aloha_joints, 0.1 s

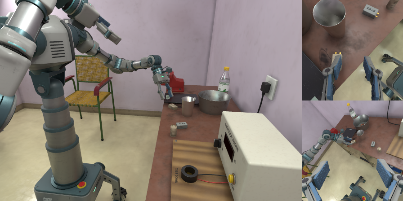R joints 63 54 -15 142 -88 83 54, 368 -140 431, 51 67 -54, 55 -74 -39, 96. L joints 35 44 -33 105 -118 72 -14, 542 206 88, 38 -43 -82, -75 -66 0, 48. Torso joints 337. Camera 569 -765 459, -11 92 -38, 99 12 0
[0.607, 0.768, -0.572, 1.829, -2.051, 1.248, -0.236, 0.50, 1.092, 0.940, -0.259, 2.482, -1.535, 1.451, 0.939, 1.00, 0.337]

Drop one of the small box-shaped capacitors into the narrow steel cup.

[0.672, 0.780, -0.589, 1.736, -2.000, 1.317, -0.312, 0.50, 1.093, 0.939, -0.260, 2.482, -1.535, 1.451, 0.939, 1.00, 0.337]
